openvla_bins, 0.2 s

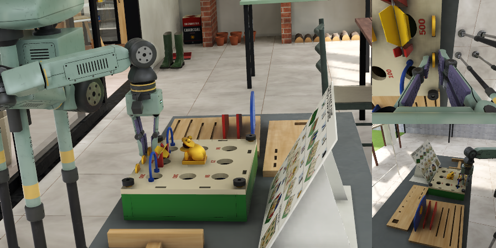R -96 59 1597, 7 95 29, -98 1 20, 17. Base. Camera 611, -7 -95 -29

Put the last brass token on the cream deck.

128 106 124 127 128 126 51 128 128 128
